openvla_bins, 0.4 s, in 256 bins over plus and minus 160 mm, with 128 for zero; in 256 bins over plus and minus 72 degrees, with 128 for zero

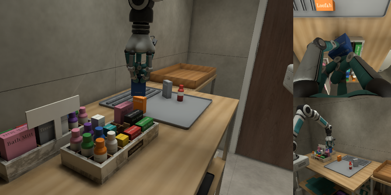R -27 -71 727, -5 95 32, 10 33 -94, 25, tips 0 -24 147, -21 7 91, 11 15 147, -11 15 147, 14 4 118. Base. Camera 354, 5 -95 -32

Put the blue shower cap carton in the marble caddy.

106 142 53 131 68 108 16 128 128 128 128 128 128 128 128 128 128 128 128 128 128 128 128 128 128
